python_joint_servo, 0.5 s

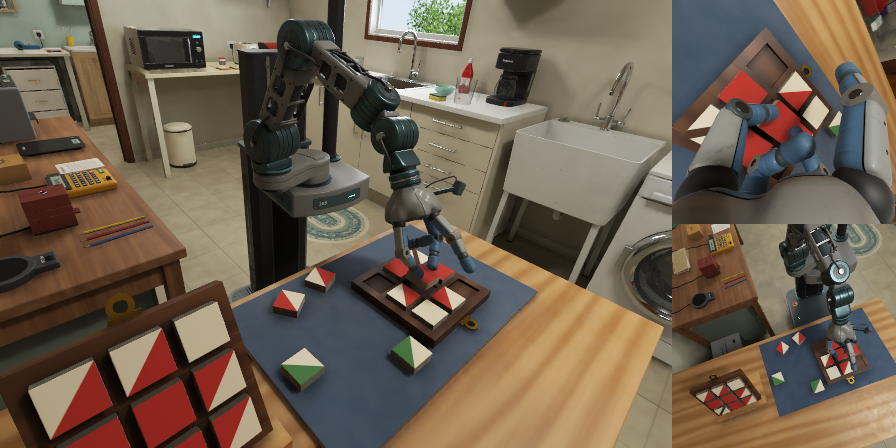R joints 68 -82 20 105 9 24 91, 627 -79 79, 53 -2 -85, 11 -99 9, 27, tips 0 -23 158, 94 0 157, 0 23 159, 23 0 99. Torso joints 528. Base. Camera 970 -569 494, -68 52 -51, 58 81 6
arm.servo_j([1.191, -1.436, 0.341, 1.837, 0.158, 0.422, 1.580])
arm.gripper.move(0.027)
arm.move_thumb(0.000, -0.023, 0.158)
arm.move_index(0.094, 0.000, 0.157)
arm.move_middle(0.000, 0.023, 0.159)
arm.move_ring(0.023, 0.000, 0.099)
torso.move(0.528)
base.move(0.000, 0.000, 0.000)

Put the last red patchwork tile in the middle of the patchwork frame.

arm.servo_j([1.179, -1.424, 0.362, 1.831, 0.158, 0.424, 1.584])
arm.gripper.move(0.013)
arm.move_thumb(0.000, -0.013, 0.154)
arm.move_index(0.093, 0.000, 0.157)
arm.move_middle(0.000, 0.009, 0.153)
